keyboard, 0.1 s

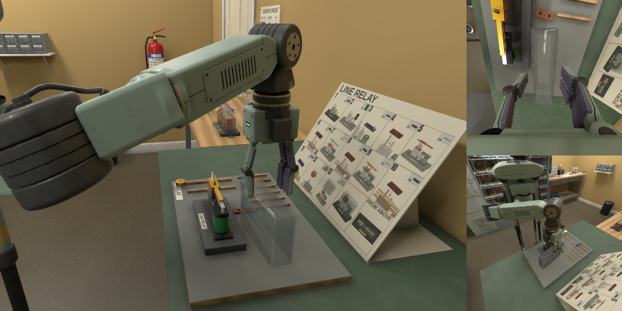R 68 279 565, 1 100 0, 94 -1 35, 60. Base. Camera 1266, 1 37 93, 100 -1 0

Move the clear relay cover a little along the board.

> f8
